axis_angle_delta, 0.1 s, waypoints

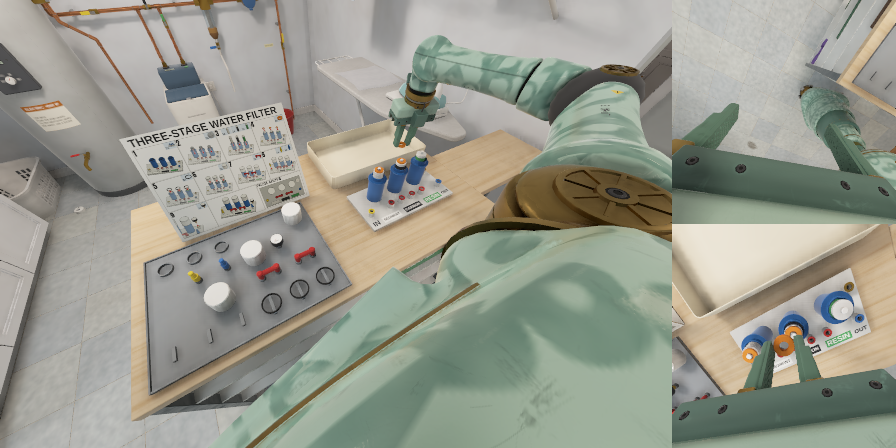R 398 -603 201, 12 -4 -99, -48 -88 -2, 26. L 317 466 334, 0 0 -100, 0 -100 0, 110. Base. Head -43 52. Camera 98 -51 575, 44 -42 -79, -69 -73 0

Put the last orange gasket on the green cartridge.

right position: -2.3 -7.2 -1.6; rotation: 0.20 0.96 -0.18 1.0; gripper: 2.4
left position: 0.0 0.0 0.0
base: 0.0 0.0 0.0
head: 0.9 0.1
